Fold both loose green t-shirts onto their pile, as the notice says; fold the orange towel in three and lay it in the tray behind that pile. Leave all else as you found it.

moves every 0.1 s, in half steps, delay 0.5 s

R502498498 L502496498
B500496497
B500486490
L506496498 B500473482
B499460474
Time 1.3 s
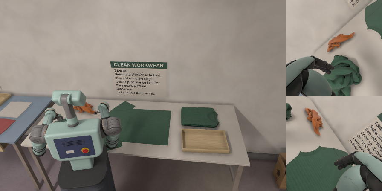C534 R400801626500600500490500599081t513490603i518589604m503590605e421811557 L307798610500600500511500401081t513510603i518411604m503410605e286807541

B498450466
B498444461
B498440459
B498440460
B498444462
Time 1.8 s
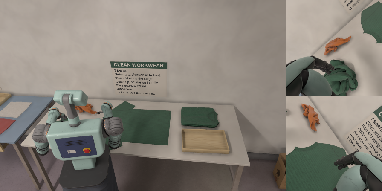C534 R411801626501600500493500600081t513490603i518589604m503590605e428811556 L317799613501600500507500400081t513510603i518411604m503410605e293807544

B498450466
B499459472
B500472481
B500486490
hold
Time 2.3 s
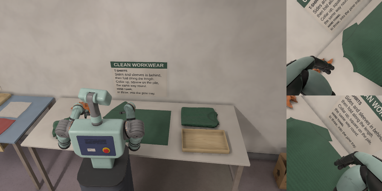C534 R461801621500600500508500600081t513490603i518589604m503590605e464811550 L366798622500600500492500400081t513510603i518411604m503410605e328807557

hold
hold
hold
R510498497
hold
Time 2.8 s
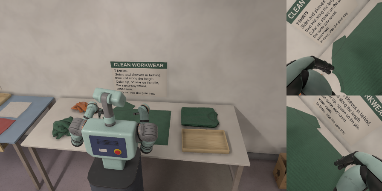C534 R486801615499600500516500599081t513490603i518589604m503590605e485811543 L391798624500600500485500401081t513510603i518411604m503410605e351807562

hold
hold
R500496496500502500500
R523492491500514500500e516500501
R547488485500526500500e532502504
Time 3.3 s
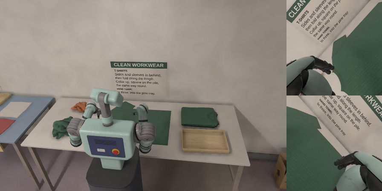C534 R484801615500600500516500599081t513490603i518589604m503590605e485811543 L389798624500600500485500401081t513510603i518411604m503410605e351807562

R559486481500530500500e534502504
R561486481500530500500e530500504
R557486483500530500500e528498504
R555486483500532498500e518498505
R555484483500532498500e506496506
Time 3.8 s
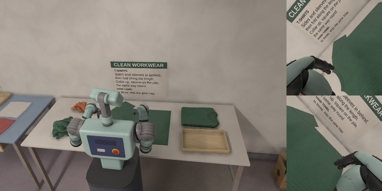C534 R489800613500600500526500597081t513490603i518589604m503590605e489811543 L389798624501600500485500401081t513510603i518411604m503410605e351807562

R555484481500532500500e504496508
R555486481500530500500e506496508
R557488483500530498500
R557486483500532498500
R557486481500532498500
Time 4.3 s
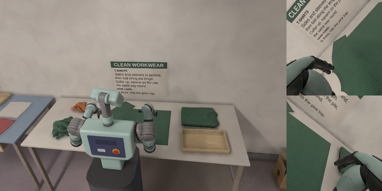C534 R503797610500600500550500586081t513490603i518589604m503590605e494811544 L389798624500600500485500401081t513510603i518411604m503410605e351807562

R555486481500530498500
R551486483500528498500
R533490490498518500500
hold
R500496498500502498500
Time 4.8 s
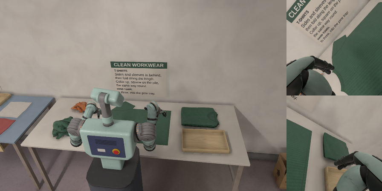C534 R520793605500600500576500565081t513490603i518589604m503590605e494809547 L389798624500600500485500401081t513510603i518411604m503410605e351807562

hold
hold
hold
hold
hold
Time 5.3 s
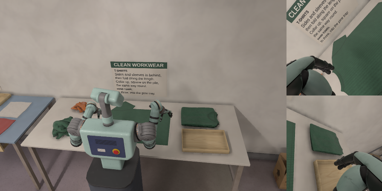C534 R528792603500600500584500554081t513490603i518589604m503590605e494807550 L389798624500600500485500401081t513510603i518411604m503410605e351807562

R502496496
hold
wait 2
R500500498 L500500498e492500504
R500512498e500514502 L500512498e472500506
R500528498e498530504 L500528498e455506512
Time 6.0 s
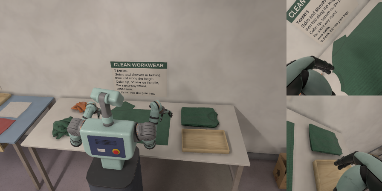C534 R528792603500600500584500554081t513490603i518589604m503590605e494807550 L389798624500600500485500401081t513510603i518411604m503410605e351807562

R500540498e496544504 L500540498e447512515
R500550500e496550502 L500550500e447514513
R500550500e498550500 L500550500e451514511
R500542498e494546506 L500542498e461514514
R500538496e491544510 L500538496498500500500e465512516
R500536498e491542512 L500536498e467510518
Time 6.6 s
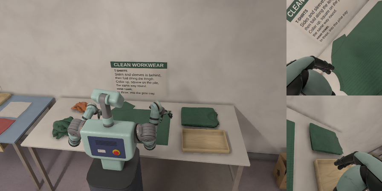C534 R528797603500600500584500554081t513490603i518589604m503590605e494814550 L389803624500600500485500401081t513510603i518411604m503410605e342808564

R500538498e491542512 L500536498e467508516
R502538498498500500500e491542512 L500536498e465506516
R502536496e491540514 L500534498e465500518
R500532496e489540513 L500532498e463492520
R500526498502500500500e485536521 L500524496e463482524
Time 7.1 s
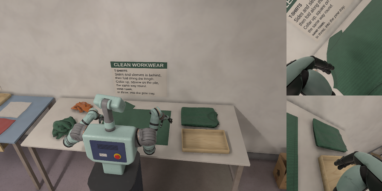C534 R528809603500600500584500554081t513490603i518589604m503590605e493824550 L389816624500600499485499401081t513510603i518411604m503410605e333811567

R500512498e484526527 L500512496502500498500e467470526
Re491510518 L500500498e477468517
L500494498500500500500
hold
R502500494
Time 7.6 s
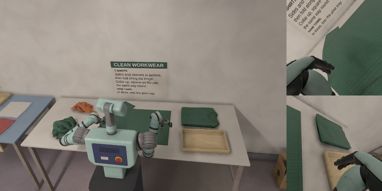C534 R528820603500600499584500554081t513490603i518589604m503590605e489838555 L389828624500600499485499401081t513510603i518411604m503410605e322810573

hold
B497500500
B486499499
B476499498
B474500498
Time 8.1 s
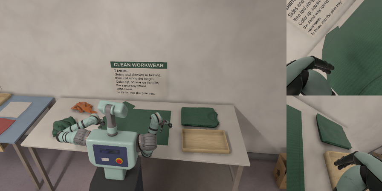C534 R528821603500600500584500554081t513490603i518589604m503590605e487839557 L389828624500600500485500401081t513510603i518411604m503410605e318806575

B483500499
hold
hold
hold
hold
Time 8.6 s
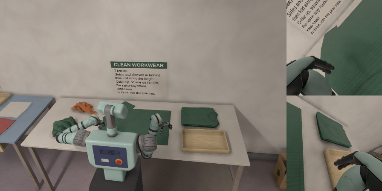C534 R527822596500600500584500554081t513490603i518589604m503590605e486839549 L389828617500600500484500401081t513510603i518411604m503410605e317806567

hold
hold
hold
hold
hold
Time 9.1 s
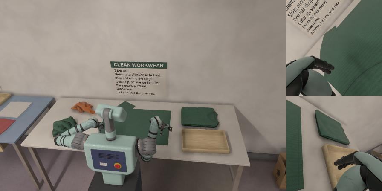C534 R527822594500600499584500554081t513490603i518589604m503590605e486839547 L388829616500600499484499401081t513510603i518411604m503410605e317806566

R502514504500486500500t500501500i500499500m500499500 L511510487500492500500t500499500i500501500m500501500
R502530508500474500500t500506501i500494501m500493500e548524457 L518522471500482500500t500494501i500506501m500507500
R502538508502470500500t500511501i500489501m500488500e563528445 L522526465500478500500t500489501i500511501m500512500e528534508
R504538508502468502500t500515501i500486501m500488500e565522445 L526526467502480500500t500485501i500514501m500512500e555584487
R501538510500468502500t500513500i500488500m500488500 L525526473502482500500t500487500i500512500m500512500e613660440
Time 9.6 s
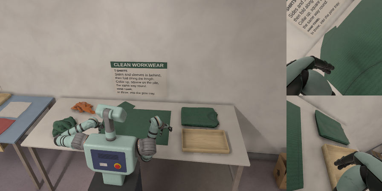C534 R527821593500600500584500554081t513490603i518589604m503590605e486839547 L388828614500600500484500401081t513510603i518411604m503410605e317806566

R501536510500470502500t500508500i500494500e575508444 L522526473500482502500i500506500e660680401
R501536510502470502500t500509500i500495500e579502442 L516528469500478502500t500491500i500505500e652630398
R501536510502468502500t500502500i500499500m500499500e573498444 L518528467500478502500t500498500i500501500m500501500e594564427
R499538510502468502500t500503500i500499500m500499500e565494449 L520530467500478502500t500497500i500501500m500501500e546528456
R499538510502468500500t501517497i500489499m500493499 L520530469500480502500t501483497i500511499m500507499e530516468
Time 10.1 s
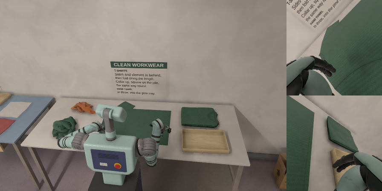C534 R527830595501600500569500573062t513502605i518576606m503578605e501845534 L393835608501600501500501400062t513498605i518424606m503422605e332827561

R499538512502468500500t500501500i500498500m500496500 L518530471500480502500t500499500i500503500m500504500e532516462
R499536512502468502500t500497500m500498500 L518530471500480500500t500503500m500502500e536516456
R499536510502468502500i500504500 L520528469500480500500i500496500e537514454
R499536510500468500500 L520528469500480500500e534510456
R500522506502478500500 L513518479500486500500e522506471
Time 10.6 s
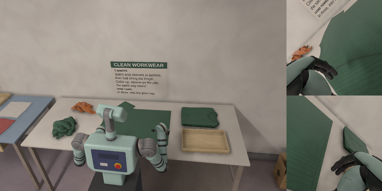C534 R527840599500600500548500588049t513510605i518571606m503572605e517845523 L398842601501600500518500402049t513490605i518429606m503428605e354845545

R500508502
hold
R498496500500500500500 L498498500500500500500
R498496498
hold
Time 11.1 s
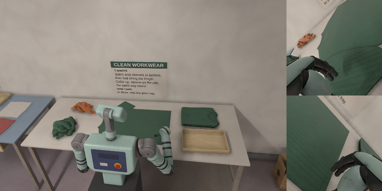C534 R527851602500600499519500598044t513511604i518568605m503568605e526842515 L403851593500600500537500407044t513489604i518432605m504432605e363849533

hold
R496496498
R494496500 L496496496
hold
hold
hold
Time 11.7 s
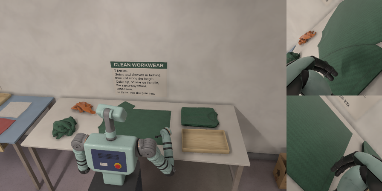C534 R527852602500600500516500599045t513510604i518568605m503568605e527842514 L404852592500600500539500408045t513489604i518432605m504432605e364849532

R500508498 L498508500
R500520496 L498520502
R498524496 L496524502
R498522498 L496522502
R500516498 L498516500
R500508498 L498510498
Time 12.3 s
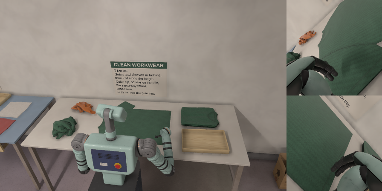C534 R527852603500600500516500599045t513510604i518568605m503568605e527842514 L404852592500600500539500408045t513489604i518432605m504432605e364849531

R498504498 L498508498
R498504498 L500506498
hold
hold
R500502500i500499500
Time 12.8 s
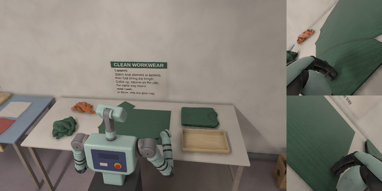C534 R527858602500600500516500599045t513510604i518568605m503568605e525843511 L403858592500600500539500408045t513489604i518432605m504432605e358848533

hold
Rt500504500i500497500m500498500 Lt500497500i500503500m500502500
Rt500506500i500495500m500496500 Lt500494500i500505500m500505500
hold
Rt500504500i500495500m500496500 Lt500495500i500505500m500504500
Rt500504500i500495500m500496500 Lt500496500i500505500m500504500
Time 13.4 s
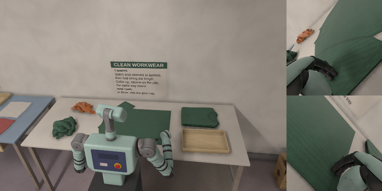C534 R527859602500600501516499599045t513510604i518568605m503568605e525843511 L403859592500600500539501408045t513489604i518431605m503432605e357848533

Ri500495500m500496501 Li500505500m500504500
Rt500504500i500495500m500496501 Lt500497500i500505500m500504500
Rt500504500i500495500m500496500 Lt500497500i500505500m500504500
Rt500504500i500495500m500495500 Lt500497500i500505500m500504500
Rt500504500i500495500m500495500 Lt499496500i500505500m500504500
Rt500504500i500495500m500495500 Li500505500m500504500
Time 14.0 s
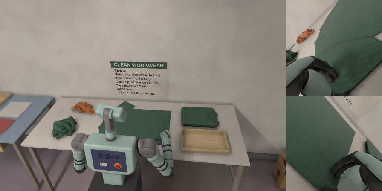C534 R527859603500600501516499599034t513517604i518564605m503563605e525843511 L403859592500600501539501408033t513482604i518437605m504437605e357848533

Rt499504500i500495500m500495500 Lt500496500i500505500m500504500
Rt499504500i500494500m500495500 Lt500496500i500506500m500504500
Rt500504500i500494500m500495500 Lt500496500i500506500m500504500
Rt500504500i500494500m500495500 Lt500496500i500506500m500504500
Rt500505500i500494500m500495500 Lt500496500i500507499m500504500
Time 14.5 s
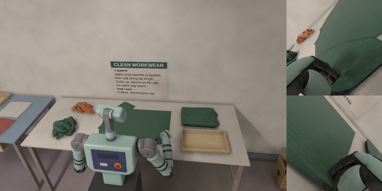C534 R527859603500600501516499599024t513522605i518559605m503558605e525843511 L403859592500600501539501408025t513479604i518441605m504442605e357848533

Rt500505500i500493500m500495500 Lt500495500i500507499m500504500
Rt500505500i500493500m500495500 Lt500495500i500507499m500504500
Rt500506500i500492499m500495500 Lt500495500m500504500
Rt500507500i500497499m500494500 Lt500494500i500506500m500504501
Rt500508499m500494499 Lt500493499m500504500
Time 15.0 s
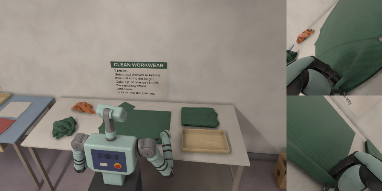C534 R527859603500600501516499599012t513527605i518552606m503552605e525843511 L403859592500600501539501408014t513474605i518448606m504447605e357848533

Rt500504499m500494499 Lt500492499i500507498m500505500
Rt501514496i499490497m500496498 Lt500493499i500503499m500506500
Rt503529487i498480492m501491495 Lt501496499
Rt506541475i497472485m501487492 Lt501486496i499508497m500503498
Rt507544471i497470482m501485491 Lt504470487i497519492m501508495
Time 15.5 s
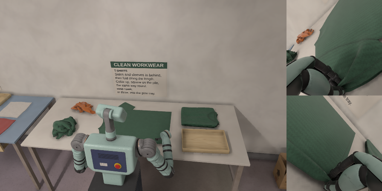C534 R527859602500600501516499599002t513531606i518546606m503545606e525843511 L403859592500600500539500408003t512470606i518454606m504454606e357848533

Lt506458475i496527485m501513491
Lt507455471i496529482m501515491
hold
hold
hold
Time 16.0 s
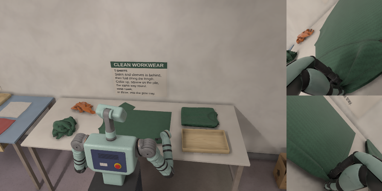C534 R527859602500600501516499599000t513532606i518544606m504544606e525843511 L403859592500600500539500408000t512469606i519456606m503456606e357848533

hold
L498502500
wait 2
R498496496 L498494498500502500500
R498490496 L498486496500504500500
R500484496 L498480494500506500500
R500478494 L498476494500506500500e502500504
R498478494 L498478494500506500500e504500504
R496482496 L498480496500506500500e506500500
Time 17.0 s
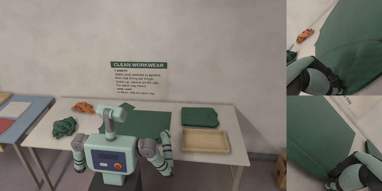C534 R527859602500600501516499599000t513533606i518544606m505545606e525843511 L403859592500600500539500408000t511468606i518457606m503457605e357848533

R498488498 L498488498
L500494498
hold
R498498498 L498498498
hold
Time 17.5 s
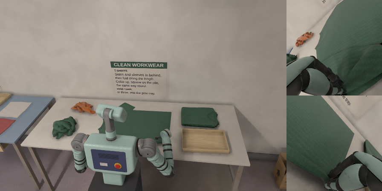C534 R527856601500600500516500599000t513533606i518544606m505545606e526842512 L403854592500600500534500406000t511468606i518457606m503457605e358848533

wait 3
B495500500
B483500500
B468500501
B456500502
B448500502
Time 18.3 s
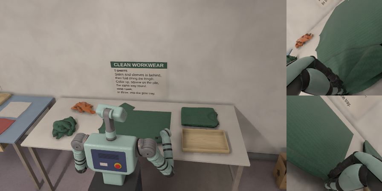C534 R527854601500600500516500599000t513533606i518544606m505545606e526842512 L403853591500600500533500406000t511468606i518457606m503457605e359848533

B446500501
B450501501
B460501501
B473500501
hold
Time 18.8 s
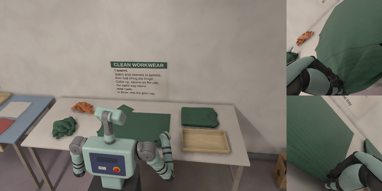C534 R524854586500600500516500599000t513533606i518544606m505545606e523842493 L400853576500600500533500406000t511468606i518457606m503457605e355848513

hold
hold
hold
hold
hold
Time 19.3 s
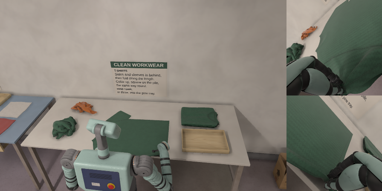C534 R520854565500600501515499599000t513533606i518544606m505545606e520842477 L396853554500600501534500406000t511468606i518458606m503457605e352848496

hold
hold
hold
hold
hold
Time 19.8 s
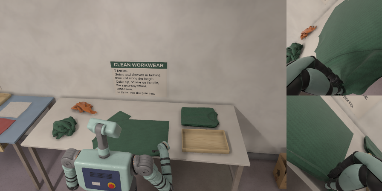C534 R520855566500600500515500599000t513533606i518544606m505545606e520842477 L396853555500600500534500406000t511468606i518458606m503457605e352848496

hold
hold
hold
hold
hold
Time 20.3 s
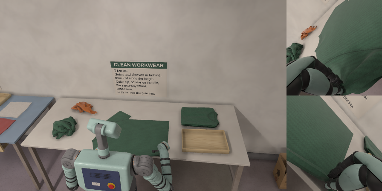C534 R520855566500600500515500599000t513533606i518544606m505545606e520842477 L396853555500600500534500406000t511468606i518458606m503457605e352848496

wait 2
R500490504498500500500 L501476512500504500500
R500484508496500500500 L503456526500508500500
R501484510494500500500 L504450534498512500500
R501484512494500502500 L506452536500512500500
R501484512494500502500 L506452538500512500500
R501484512494500502500 L504454540500514500500e550492547
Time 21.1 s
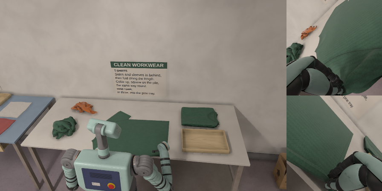C534 R520854566500600500515500599000t513533606i518544606m505545606e520842477 L396853555500600500533500406000t511468606i518458606m503457605e352848496

R501484514494500500500 L506456542500516502500e539488552
R501484516494500500500 L505460546500516502500
R501486516492500502500 L507464548500516500500
R501488516492500502500 L507466550500516500500
R501488518492500502500 L505470552500516500500
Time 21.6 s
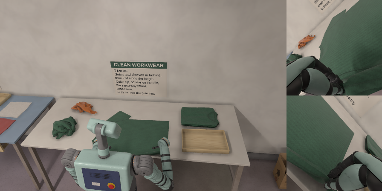C534 R520850570499600494515506599000t513533606i518544606m505545606e522840485 L398839567500600498521498402000t511468606i518458606m503457605e370848506

R501490518492500502500 L505474552500516500500
R501492518492500500500 L505478554500518500500
R501492518492500500500 L507484554500518500500e442470567
R501492518492502502500 L505490556500518500500e420462570
R501492518492500502500 L505494556500518498500e429460560
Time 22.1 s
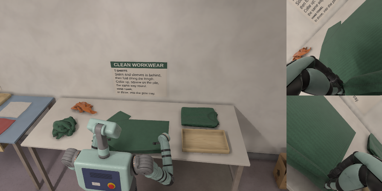C534 R521848575498599486515514598000t513533606i518544606m505545606e523837494 L400830581499600497505497400000t511468606i518457606m503458605e378843521

R501494518492500502500 L505498554500520498500
R501498516492500502500 L505502554500520498500
R503500516492500500500 L507508554500518498500
R503500516492500500500 L507514554500518500500
R501500518492500502500 L505518552500518500500
